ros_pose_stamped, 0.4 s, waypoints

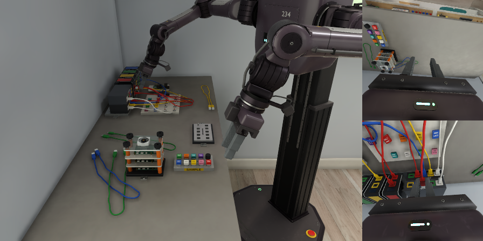R 482 -532 129, 37 -21 -91, 49 87 0, 13. L 556 293 249, 34 -17 -93, 47 88 1, 40. Base. Camera 922 760 640, -40 -79 -47, -88 47 -3
right_pose: {position: {x: 0.4825, y: -0.5323, z: 0.1287}, orientation: {x: 0.249, y: 0.944, z: -0.056, w: 0.209}}
right_gripper: {position: 0.0127}
left_pose: {position: {x: 0.5559, y: 0.2929, z: 0.2486}, orientation: {x: 0.239, y: 0.952, z: -0.043, w: 0.187}}
left_gripper: {position: 0.0402}
base: {forward: 0.0000, left: 0.0000, turn_left: 0.000}

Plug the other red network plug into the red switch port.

right_pose: {position: {x: 0.5046, y: -0.5408, z: 0.0901}, orientation: {x: 0.252, y: 0.945, z: -0.052, w: 0.204}}
right_gripper: {position: 0.0005}
left_pose: {position: {x: 0.5552, y: 0.2928, z: 0.2489}, orientation: {x: 0.239, y: 0.952, z: -0.044, w: 0.187}}
base: {forward: 0.0000, left: 0.0001, turn_left: 0.000}
